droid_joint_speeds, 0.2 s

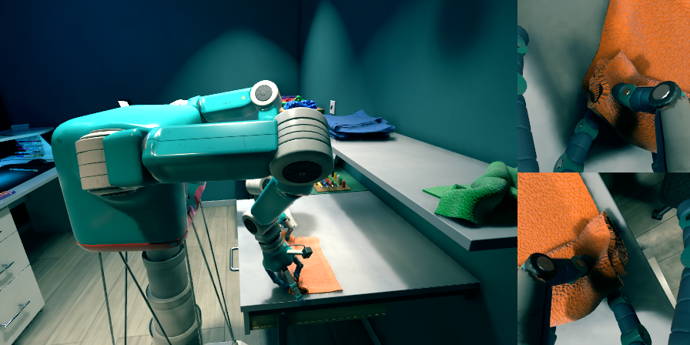R joints 96 32 -125 122 45 -54 -66, 369 -143 775, 33 0 -95, -91 -26 -31, 9, tips 0 -19 122, 76 0 122, 0 4 124, -76 0 122. L joints 109 13 -130 112 -124 41 121, 377 67 776, 32 -2 -95, 90 -32 31, 9, tips 0 18 122, 77 0 121, 0 -4 121, -77 0 121. Torso joints 433. Base. Camera 276 -725 1298, 4 94 -33, 100 -5 -3

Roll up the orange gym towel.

[0.17, 0.06, 0.04, 0.20, 0.29, 0.03, -0.07, 1.00, 0.000, 0.000, 0.000, 0.000, 0.000, 0.000, 0.000, 0.000, 0.000, 0.000, 0.000, 0.000, 0.13, 0.07, 0.11, 0.21, 0.25, 0.04, 0.00, 1.00, 0.000, 0.000, 0.000, 0.000, 0.000, 0.000, 0.000, 0.000, 0.000, 0.000, 0.000, 0.000, 0.000, 0.000, 0.000, 0.00]
